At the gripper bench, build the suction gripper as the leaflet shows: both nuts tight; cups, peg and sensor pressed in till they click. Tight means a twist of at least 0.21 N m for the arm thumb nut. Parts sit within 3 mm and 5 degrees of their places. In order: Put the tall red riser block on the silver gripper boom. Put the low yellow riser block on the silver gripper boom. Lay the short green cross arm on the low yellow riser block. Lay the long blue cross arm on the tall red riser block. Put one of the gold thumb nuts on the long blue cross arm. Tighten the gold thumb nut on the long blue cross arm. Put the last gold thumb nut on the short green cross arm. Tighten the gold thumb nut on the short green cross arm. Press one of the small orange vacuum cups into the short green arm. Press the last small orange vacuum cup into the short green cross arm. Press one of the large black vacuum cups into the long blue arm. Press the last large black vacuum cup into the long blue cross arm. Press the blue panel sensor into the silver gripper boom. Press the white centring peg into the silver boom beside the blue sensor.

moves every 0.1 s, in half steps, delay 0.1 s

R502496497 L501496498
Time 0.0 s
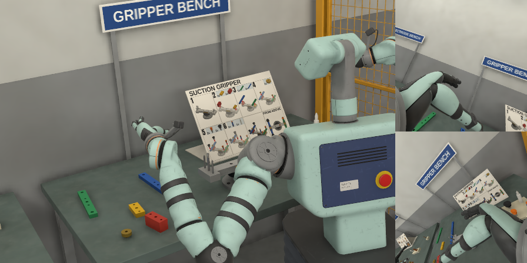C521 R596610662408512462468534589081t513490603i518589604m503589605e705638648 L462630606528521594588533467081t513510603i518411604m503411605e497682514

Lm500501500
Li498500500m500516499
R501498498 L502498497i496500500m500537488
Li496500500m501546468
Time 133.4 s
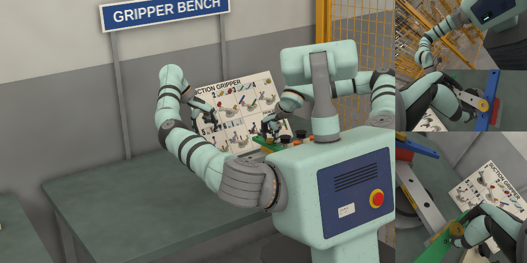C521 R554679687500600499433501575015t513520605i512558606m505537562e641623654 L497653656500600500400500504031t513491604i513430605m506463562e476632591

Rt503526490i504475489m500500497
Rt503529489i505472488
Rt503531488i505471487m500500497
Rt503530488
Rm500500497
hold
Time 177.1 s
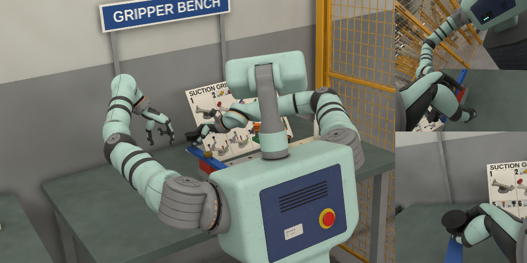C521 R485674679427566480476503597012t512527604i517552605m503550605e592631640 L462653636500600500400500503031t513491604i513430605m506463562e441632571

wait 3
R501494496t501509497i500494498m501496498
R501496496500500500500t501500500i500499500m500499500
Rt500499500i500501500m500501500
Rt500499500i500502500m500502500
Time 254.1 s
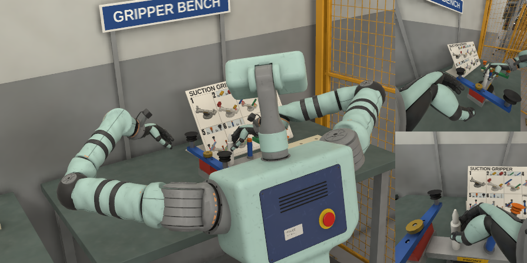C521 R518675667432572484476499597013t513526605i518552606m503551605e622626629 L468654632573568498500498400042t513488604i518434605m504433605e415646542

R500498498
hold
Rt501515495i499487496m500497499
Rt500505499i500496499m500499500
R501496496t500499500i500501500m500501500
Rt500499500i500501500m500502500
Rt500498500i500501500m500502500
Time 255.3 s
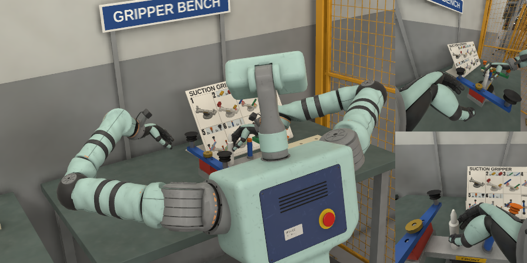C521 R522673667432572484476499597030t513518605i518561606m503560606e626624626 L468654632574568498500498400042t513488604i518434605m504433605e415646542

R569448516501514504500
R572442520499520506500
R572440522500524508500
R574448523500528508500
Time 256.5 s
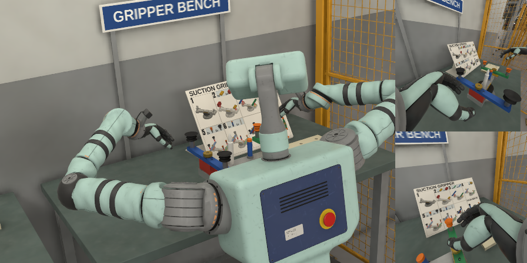C521 R561655682423561517522500598036t513515604i518563606m503563606e646619604 L468654632573568498500498400042t513488604i518434605m504433605e415646542

R500496498
hold
hold
hold
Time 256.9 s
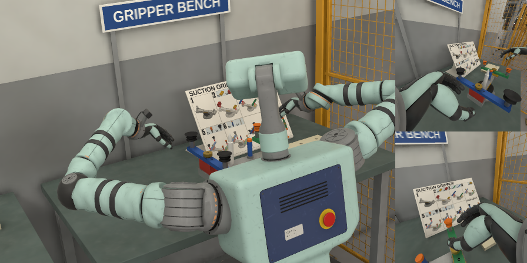C521 R561655682423561517522500598036t513515604i518563606m503563606e646619604 L468654632573568498500498400042t513488604i518434605m504433605e415646542

hold
hold
hold
hold
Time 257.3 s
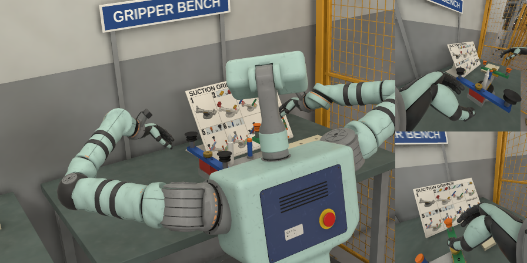C521 R561655682423561517522500598036t513515604i518563606m503563606e646619604 L468654632573568498500498400042t513488604i518434605m504433605e415646542

done
